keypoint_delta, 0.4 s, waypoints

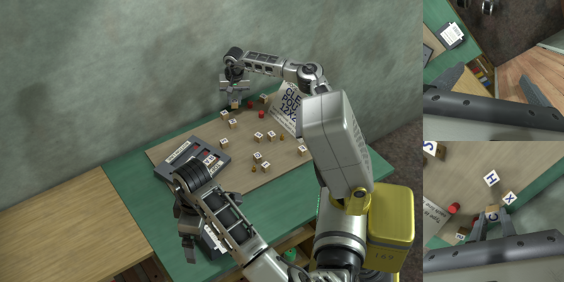R 33 1363 1449, 0 100 1, -100 0 -2, 25. L -70 1005 635, 0 100 0, -23 0 -97, 110. Base. Camera 1453, -3 74 67, 100 4 0

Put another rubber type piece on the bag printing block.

R476497460470500486528500512 L500500499 B500500500
